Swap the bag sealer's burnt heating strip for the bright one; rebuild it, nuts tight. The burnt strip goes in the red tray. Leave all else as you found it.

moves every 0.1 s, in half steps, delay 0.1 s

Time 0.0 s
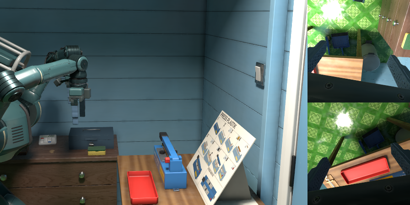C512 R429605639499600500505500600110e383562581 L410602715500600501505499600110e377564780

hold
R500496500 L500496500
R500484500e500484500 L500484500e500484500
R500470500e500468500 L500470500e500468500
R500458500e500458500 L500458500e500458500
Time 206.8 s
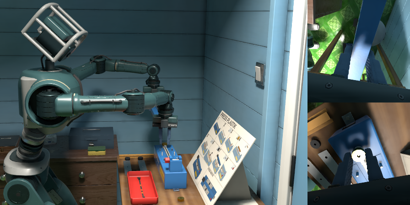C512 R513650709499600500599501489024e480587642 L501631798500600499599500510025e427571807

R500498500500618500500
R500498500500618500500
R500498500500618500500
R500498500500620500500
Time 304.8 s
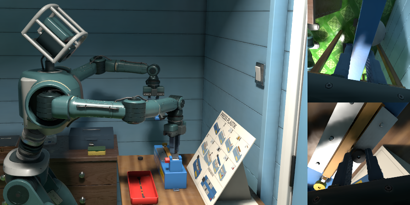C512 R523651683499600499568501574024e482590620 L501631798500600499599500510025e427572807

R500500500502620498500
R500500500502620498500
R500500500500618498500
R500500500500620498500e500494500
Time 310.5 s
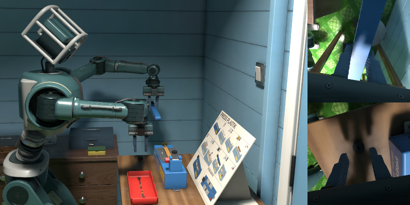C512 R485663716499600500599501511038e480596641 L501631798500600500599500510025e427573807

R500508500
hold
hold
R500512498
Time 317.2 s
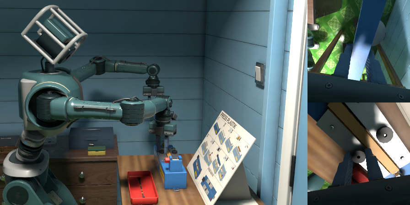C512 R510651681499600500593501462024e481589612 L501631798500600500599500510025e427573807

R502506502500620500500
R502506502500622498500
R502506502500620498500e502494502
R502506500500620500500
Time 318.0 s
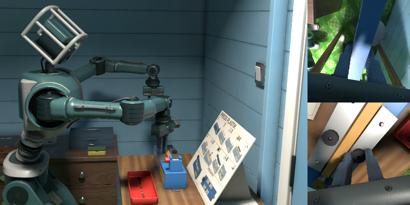C512 R510651681499600500443500418024e481589612 L501631798500600499599500510025e427573807

R500506500500612500500
R500506500500570500500
R500506500500526500500
R500506500500506500500
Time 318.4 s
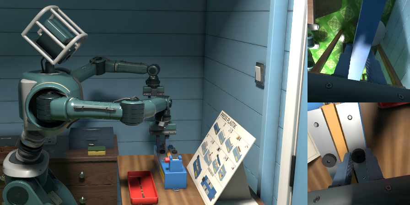C512 R510651681499600500401499489024e481589612 L501631798500600500599500510025e427573807

hold
R500500500
hold
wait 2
R500502500500450500510
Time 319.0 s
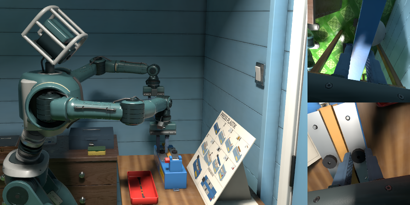C512 R510651681499600500400499491024e481589612 L501631798500600500599500510025e427573807

R500504500500400500500
R500504500500382500500
R500500500500382500500
R500498500500382500500
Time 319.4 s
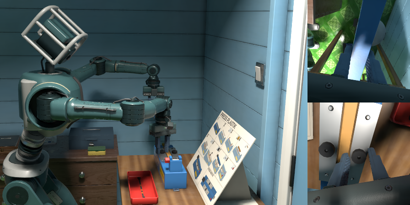C512 R510651681499600500416499446034e481590612 L501631798500600500599500510025e427573807

R500498498500380500500
R500500498500380500500
R500500500500382500500
R500500500500380500500
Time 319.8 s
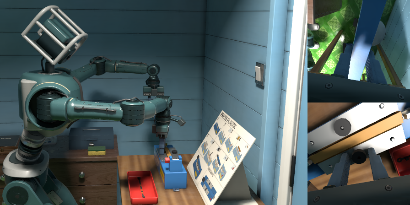C512 R510651681499600500500500400034e481590612 L501631798500600500599500510025e427573807

R500498500500382500500
R500498498500382500500
R500498500500380500500
R500500500500380500500
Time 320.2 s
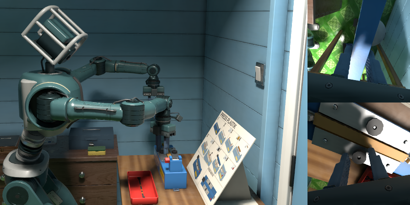C512 R510651681499600500570500429034e481590612 L501631798500600500599500510025e427573807

R500500500500382500500
R500500500500382500500e500494498
R500498500500382502500
R500498500500380502500
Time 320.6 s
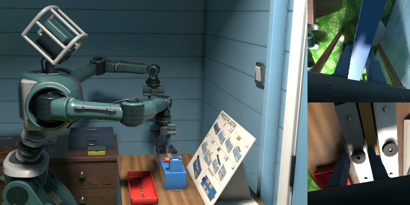C512 R510651681499600500598501521034e481590612 L501631798500600500599500510025e427573807

R498500500500382500500
R500500498500382500500
R500498500500380500500
R500500500500380502500
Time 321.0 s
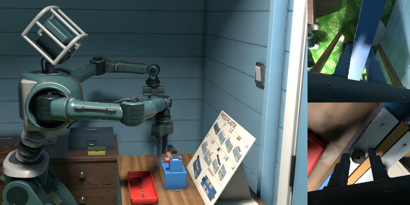C512 R510651681499600500545501589034e481590612 L501631798500600499599500510025e427573807

R498500500500382502500
R500498500500382500500
R500498500500398500467
R500500500500478500500
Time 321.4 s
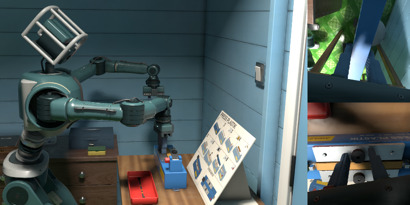C512 R510651681499600500459500591034e481590612 L501631798500600500599500510025e427573807

R500500500500568500500e500492498
R500500500500612500500
R500500500500620500500
R500500500500620498500
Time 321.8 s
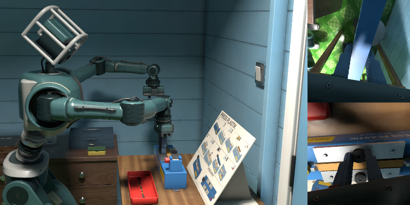C512 R510651681499600500484500599022e481589612 L501631798500600500599500510025e427573807

R498500500500618498500
R498500500500620500500
R500500502500618500500
R500500502500620500500
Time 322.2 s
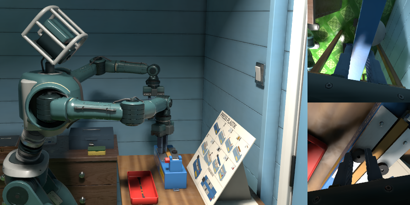C512 R510651681499600500567501574022e481589612 L501631798500600500599500510025e427573807

R500500502500620500500
R500500502500618500500
R500500502500620498500
R500500502500620498500
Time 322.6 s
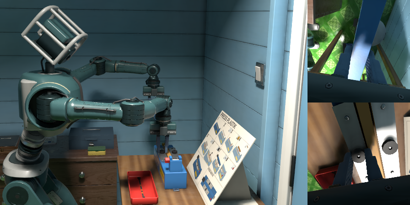C512 R510651681498600500600502494022e481590612 L501631798500600500599500510025e427573807

R500500502500620500500e502492500
R500500502500618500500
R500500502500618498500
R500500502500620498500
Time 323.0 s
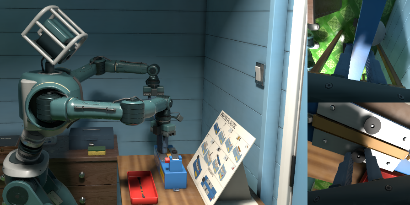C512 R510651681498600500558501419022e481589612 L501631798500600500599500510025e427573807

R500500502500620500500
R500500500500618500500
R500500500500618500500
R500500500500620500500
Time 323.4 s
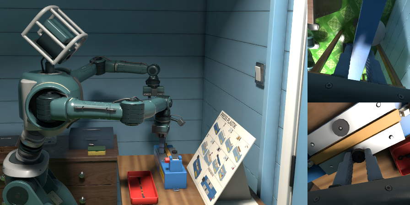C512 R510651681499600500473500404022e481589612 L501631798500600500599500510025e427573807

R500500500500620500500
R500500500498618500500
R500500500498612500500
R500500500500570500500
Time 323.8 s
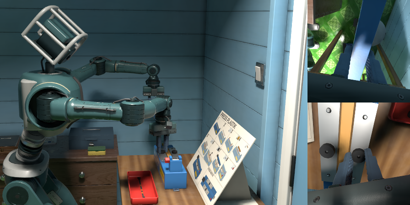C512 R510651681499600500408499461022e481589612 L501631798500600500599500510025e427573807

hold
hold
R500500500500500500500
R500500500500492500511
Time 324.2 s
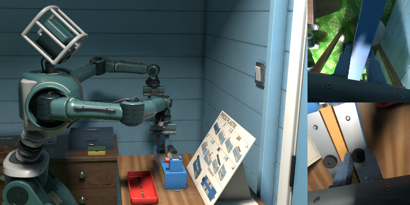C512 R510651681499600500400499491022e481589612 L501631798500600500599500510025e427573807

R500500500500450500500
R500500500500406500500
R500500500500386500500
R500500500500382500500e500494498
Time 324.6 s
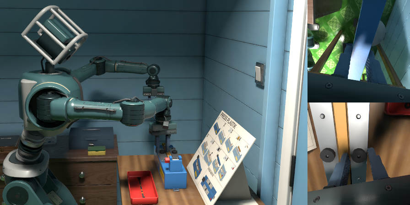C512 R510651681499600500410499456033e481590612 L501631798500600499599500510025e427573807

R500500500500380500500
R500498500500380500500
R500500500500380500500
R500500500500380500500
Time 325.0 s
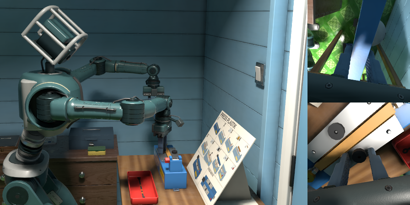C512 R510651681499600500477500403033e481589612 L501631798500600499599500510025e427573807

R500500500500382500500
R500500498500382500500
R498500498500382500500
R500500500500380500500
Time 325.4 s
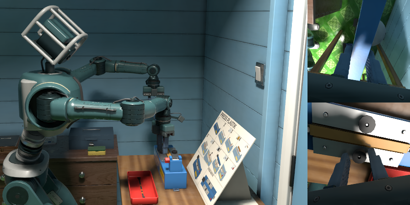C512 R510651681499600500552500415033e481590612 L501631798500600499599500510025e427573807

R500500500500380500500
R500500500500382502500
R500500500500380502500
R500500500502380500500
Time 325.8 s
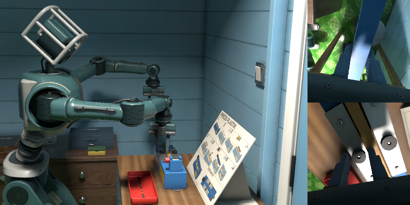C512 R510651681499600499600501499033e481590612 L501631798500600499599500510025e427573807

R500498500502380500500e500492496
R500498500500382500500
R500500500500380500500
R500502500500380500500
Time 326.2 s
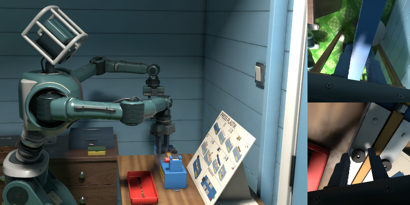C512 R510650681499600500563501577033e481589612 L501631798500600500599500510025e427573807

R500500498500382500500
R498500500500382500500
R498500500500382500500
R500500500500398500467
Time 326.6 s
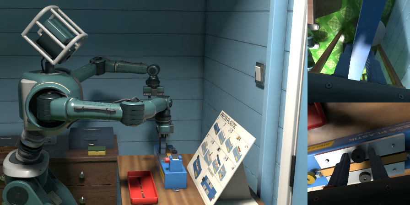C512 R510651681499600500479500598033e481590612 L501631798500600499599500510025e427573807

R500500500500480500500
R500500500500570500500
R498498500500612500500
R498500500500620500500
